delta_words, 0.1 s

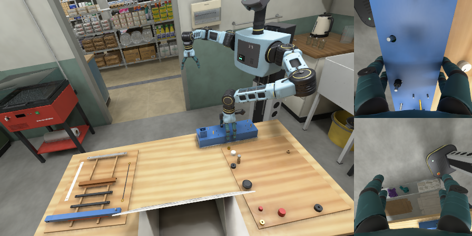R 32 531 1366, 0 100 0, 99 0 -12, 112, tips 19 -66 131, 19 66 131, -19 66 131, -19 -66 131. L 193 714 785, -2 100 0, 11 0 -99, 106, tips 18 60 132, 19 -62 132, -19 -61 132, -19 61 132. Base. Camera 770, -9 60 80, 99 14 0

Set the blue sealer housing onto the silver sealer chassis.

R right 0i500500500 L up 14 tipaway 0 close 1t500499500i500501500m500501500r500499500 B500500500
